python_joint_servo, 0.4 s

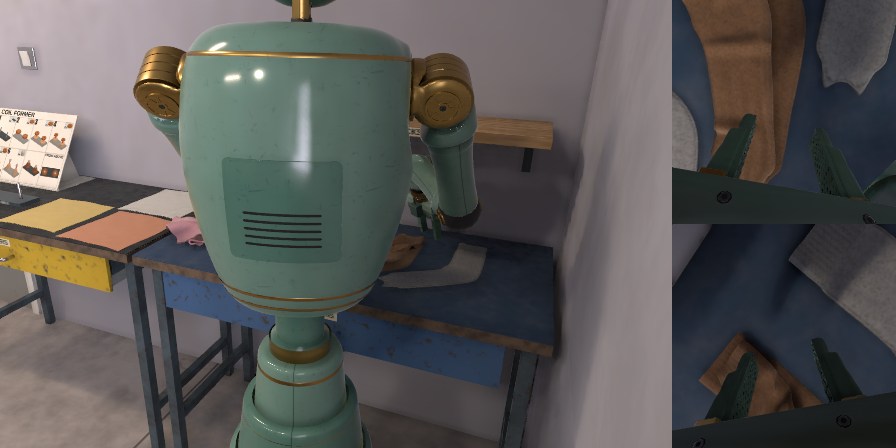R joints 28 17 -20 80 40 -108 105, 522 -304 837, 23 -24 -94, -82 -57 -5, 51. L joints 45 6 -80 92 67 -91 31, 341 -90 845, 7 -28 -96, -97 -25 0, 52. Torso joints 406. Base. Camera -869 -136 1390, 93 7 -36, 8 -100 2
right.servo_j([0.491, 0.289, -0.346, 1.393, 0.695, -1.877, 1.831])
right.gripper.move(0.051)
left.servo_j([0.779, 0.110, -1.396, 1.602, 1.164, -1.593, 0.544])
left.gripper.move(0.052)
torso.move(0.406)
base.move(0.000, 0.000, 0.000)

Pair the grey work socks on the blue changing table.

right.servo_j([0.417, 0.433, -0.377, 1.520, 0.733, -1.786, 1.598])
left.servo_j([0.779, 0.044, -1.404, 1.580, 1.150, -1.608, 0.584])
